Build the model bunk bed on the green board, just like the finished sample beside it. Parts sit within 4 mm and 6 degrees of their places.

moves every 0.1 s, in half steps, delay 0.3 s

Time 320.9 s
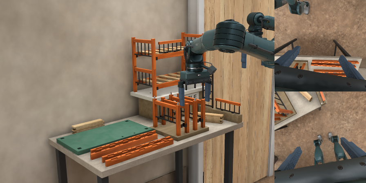C513 R635572671500600501590500545110e706536689 L554594594500600499411500455110e570523523

hold
L500500502
L500500510504502501500
L499502525509504502500
L500502541515506505500
L502500557522508508500
L508496574528510508500
L513490589537512509500
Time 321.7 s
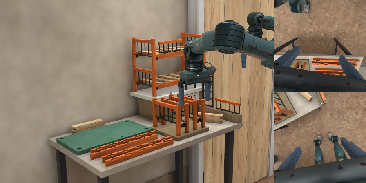C513 R635572671500600501590500545110e706536689 L554594598499600504410501457110e568525524

L518480605543516509500
L525466617549516508500
L513452618555512511500
L495438611561504516500e487538517
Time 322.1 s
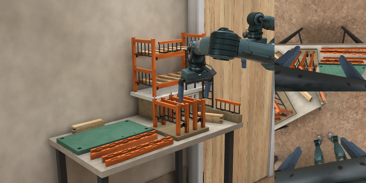C513 R635572671500600501590500545110e706536689 L556593616493596528406504465110e564533527

L488422605563500517500e489536515
L496400605569504516500e489528517
L511384598571512516500e488524521
L529372588573518515500
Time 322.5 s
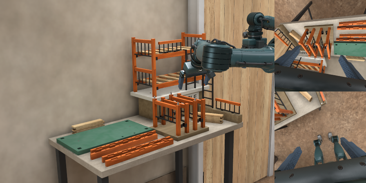C513 R635572671500600501590500545110e706536689 L557581641487575565404506474110e560543531

L546364574573526517500
Re500500498 L551366557567532529500e488518531
L554378542563536544500e487512534
L567390529558540553500e486506538
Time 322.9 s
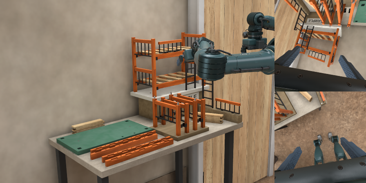C513 R635572671500600501590500545110e706536689 L562552664492524597401504490110e558549537

L583414515553542556500e486502540
L599432504548546561500e489502543
L609460491541548567500
L619492483534552573500
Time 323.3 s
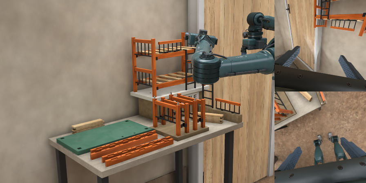C513 R635572671500600501590500545110e706536689 L574530671516487598405471511110e555551545

L612522476526552574500
Re500498500 L594550472518550576500e495474542
L575574470510548578500e497466542
L551590469503546579500e499466541
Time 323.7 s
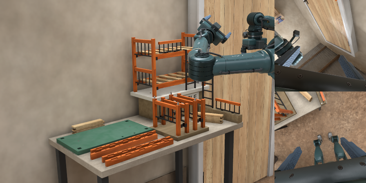C513 R635572671500600501590500545110e706536689 L598524669559480578440424527110e553549555

L522600469494542579500e500466537
L493600469490534578500e504458530
L467594470488530576500e505456523
L445582471483524575500e506462527
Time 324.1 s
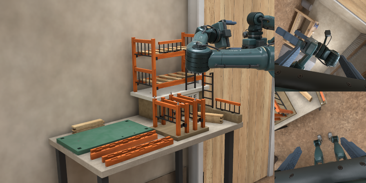C513 R635572671500600501590500545110e706535689 L613541662584521551504406533110e553542564

L429568474480518570500e507460523
L417554475477512566500e508462519
L411536474478508562500e509464514
L411520474480504558500e510462510
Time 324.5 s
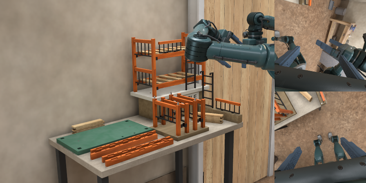C513 R635572671500600501590500545110e706535689 L605560656565570529560429536110e554533569

L419506476482502549500e510466508
L428498479484500542500e510472508
L437494481485498536500e507478505
L450492484488496529500e507480505
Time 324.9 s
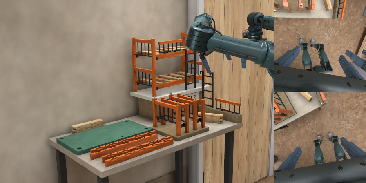C513 R635572671500600501590500545110e706535689 L584567649525596510587473541110e556525571

L465492487492496520500
L478492490495498513500
L489496496
hold
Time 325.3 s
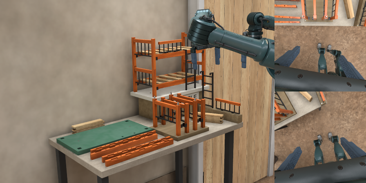C513 R635572671500600501590500545110e706535689 L572566645503600501590497544110e557521572

hold
R519484502e519476502
R542466503e548448504
R564458505e566442504
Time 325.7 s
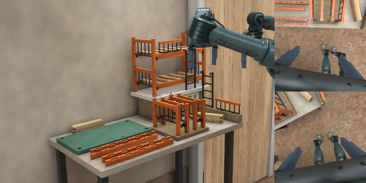C513 R635572671500600501590500545110e706535689 L570565645500600500589500545110e558521572

R581456505e583452505
R590462510e591464503 L500500500
R594468511e592478501
R596474510e592494499
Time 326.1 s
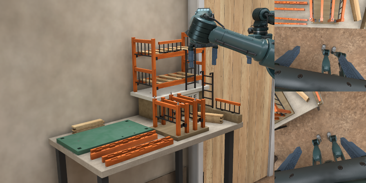C513 R648564672499600501590500545110e720524690 L571565645500600500590500545110e558521572

R596476510e596492492
R597476512498500498500e596484482
R597478512e596496480
R596486510e590514479
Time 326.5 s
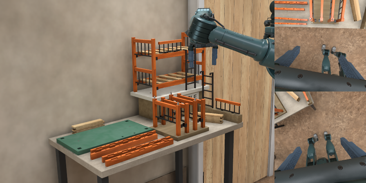C513 R667559674499600501590500545110e741521689 L571565645500600500590500545110e558521572

R592496509e587522477
R573510507
R548520504
R523516503
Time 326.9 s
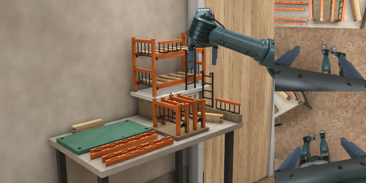C513 R690555677499600500590501545110e762523684 L571565645500600500590500545110e558521572

R506506501
hold
hold
hold
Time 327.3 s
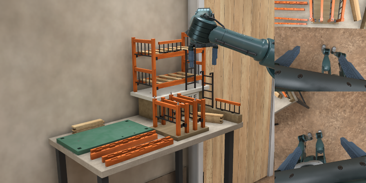C513 R697558677500600500590500545110e768526682 L571565645500600500590500545110e558520572

B503502501
B509507503
B516512505
B522516507
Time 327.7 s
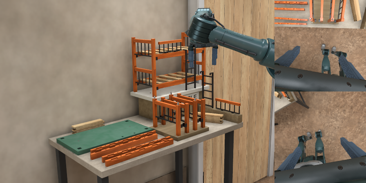C513 R697558677500600500589500545110e767526683 L570565645500600500589500545110e557520572

B527520509
B532524511
B537528512
B541531513
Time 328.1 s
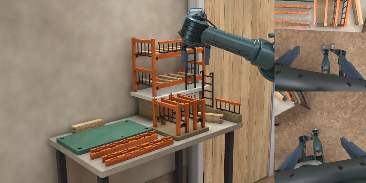C513 R682558684500600500588500547110e755526689 L557565648500600500588500547110e547520574

B544534514
B547536516
B548536516
B549537516
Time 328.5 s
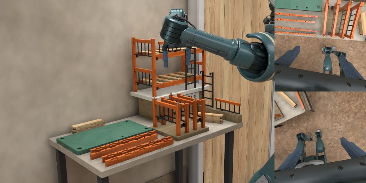C513 R660558692500600500587500550110e731526702 L536565652500600500587500550110e527520578

B549537516
B548537516
B547536516
B544534515
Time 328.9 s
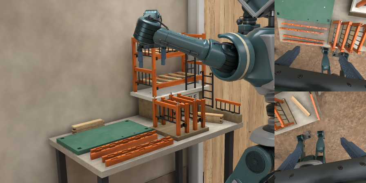C513 R626558704500600500584500555110e700526716 L504565656500600500584500555110e503520582

B542531514
B538528512
B533525511
B529522510
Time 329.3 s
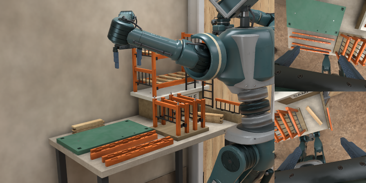C513 R601558710500600500581500558110e671526727 L482565658500600500581499558110e481520585

B524518508
B518513505
B511508503
hold
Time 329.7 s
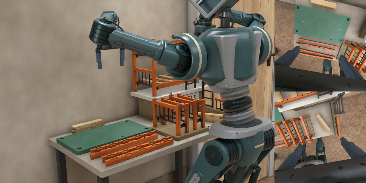C513 R582558715500600500580500561110e651526734 L464565659501600500580499561110e466520586

hold
hold
hold
hold
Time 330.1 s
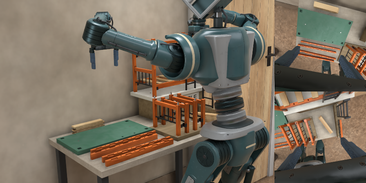C513 R579558716500600500579500561110e648526735 L461565660500600500579500561110e463520586

hold
hold
hold
R500504500 L500504500
R500514500e500514500 L500514500e500514500
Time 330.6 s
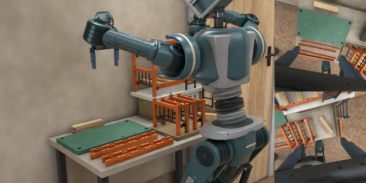C513 R579558716500600500579500561110e648526735 L461565660500600500579500561110e463520586

R500526500e500528500 L500528500e500528500
R500536500e500538500 L500538500e500538500
R500546500e500542500 L500544500e500542500
R500552500e502546502 L500550500e498546500
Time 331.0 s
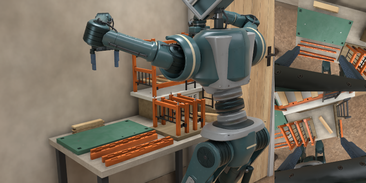C513 R579561716500600500579500561110e648529735 L461569660500600500579500561110e463524586

R500546500e500542500 L500546500e500542500
R500542500e500542500 L500544500e500542500
R500542500e500542500 L500542500e500542500
R500542500e500540500 L500540500e500540500
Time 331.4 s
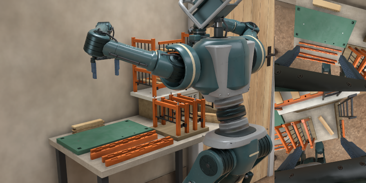C513 R579573716500600500579500561110e648539735 L461580660500600500579500561110e462533586

R500538500e500540500 L500538500e500540500
R500538500e500540500 L500538500e500540500
R500540500e500540500 L500540500e500540500
R500540500e500540500 L500540500e500540500
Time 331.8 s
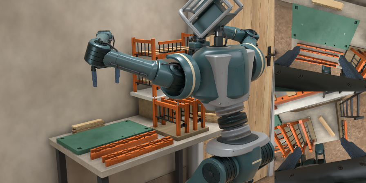C513 R579581716500600500579500561110e648548735 L461588660500600500579500561110e462542586

R500538500e500540500 L500540500e500540500
R500540500e500540500 L500540500e500540500
R500540500e500540500 L500540500e500540500
R500538500e500538500 L500538500e500540500
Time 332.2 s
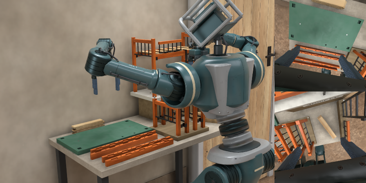C513 R579591716500600500579500561110e648557735 L461598660500600500579500561110e462551586

R500536500e500538500 L500538500e500538500
R500534500e500536500 L500534500e500536500
R500530500e498534498 L500528500e502534502
R500518500e498524498 L500518500e502524502
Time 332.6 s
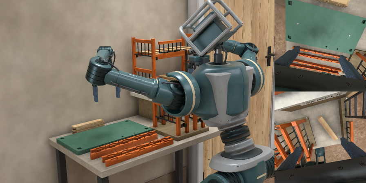C513 R579598716500600500579500561110e648566735 L461606660500600500579500561110e462560586

hold
hold
hold
hold
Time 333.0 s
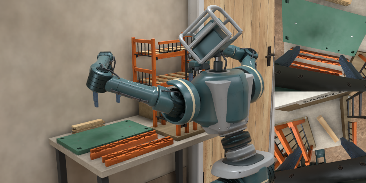C513 R579602716500600500579500561110e648571735 L461610660500600500579500561110e463565586

hold
L522486506
L548474512500500500460
L574478519500500500460
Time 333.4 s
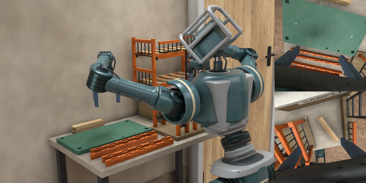C513 R579602716500600500579500561110e648571735 L462609660500600500579500561110e463565586

L593490523500500500460
L602498527500500500460
L602500527500500498460e516468546
L600504528500500498460e519468549
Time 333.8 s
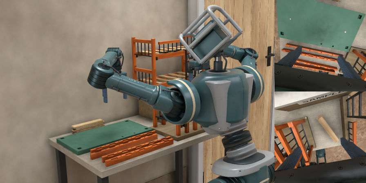C513 R579602716500600500579500561110e648571735 L476605664500600500579500561091e464561591

L600506528502500498467e521470553
L602510525
L600512526
L600516526
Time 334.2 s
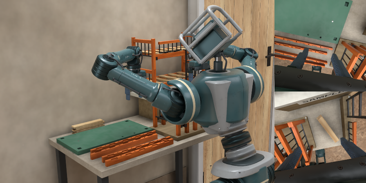C513 R579602716500600500579500561110e648571735 L499606670501600500579499561055e468554602

L597520524
L577524518
L554524513
L528514506
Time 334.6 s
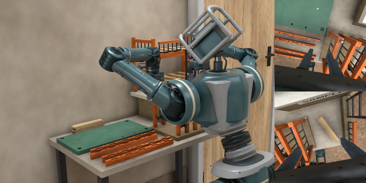C513 R579602716500600500579500561110e648571735 L521609676501600500579499561040e475549617

hold
hold
L498502500500498500500
hold
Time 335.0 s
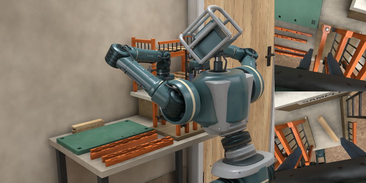C513 R579602716500600500579500561110e648571735 L528612678501600500579499561040e478548623

hold
L500512502
L500528502
L500536502
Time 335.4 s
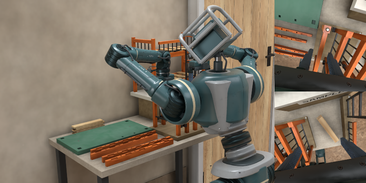C513 R579602716500600500579500561110e648571735 L528613678501600500578499562040e478548623

L500534500e497506507
L500532500e499504506
L500528500
L500518500
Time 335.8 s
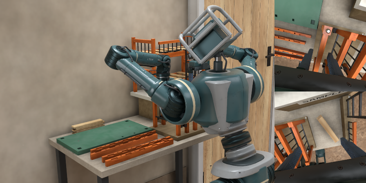C513 R579602716500600500579500561110e648571735 L528619678501600500578499562040e478550625

hold
hold
L500500500502500498460
hold
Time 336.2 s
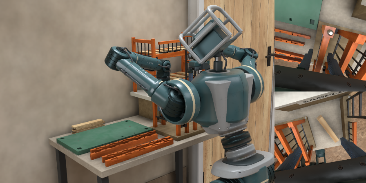C513 R579602716500600500579500561110e648571735 L528623678501600500578499562040e478551626

L500500500500500500500
hold
hold
hold
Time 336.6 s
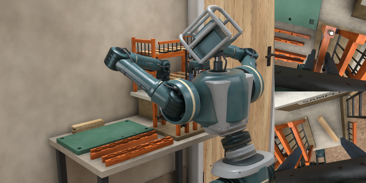C513 R579602716500600500579500561110e648571735 L528623678501600500578499562013e477551625

L500496500
L500484500
L498468500
L496460499
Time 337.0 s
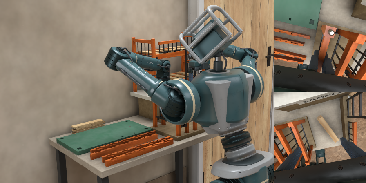C513 R579602716500600500579500561110e648571735 L528623678501600500578499562012e477551626

L485460497
L457464489
L424472479
L406482473
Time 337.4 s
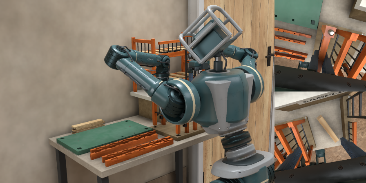C513 R579602716500600500579500561110e648571735 L527616678501600501578499562012e477549622

L402490474
L402496474e471524432
L402498472e478522437
L400498472
